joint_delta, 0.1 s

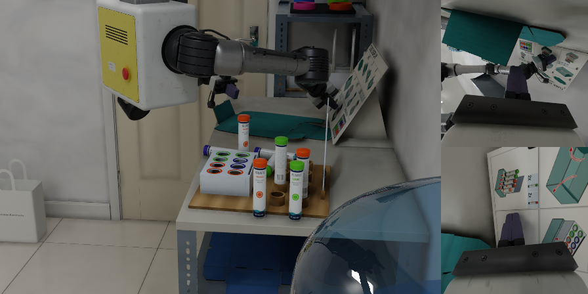R joints 81 7 -106 63 36 -49 16, 730 5 925, 76 7 -65, 62 -37 69, 0. L joints 13 32 -1 97 104 -86 113, 473 263 943, 9 -95 -29, 99 11 -5, 0. Torso joints 359. Base. Camera -743 -1606 1528, 49 80 -34, 85 -53 0

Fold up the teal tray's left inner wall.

R494479502447513523476505 L588472455390532434429500 B500500500
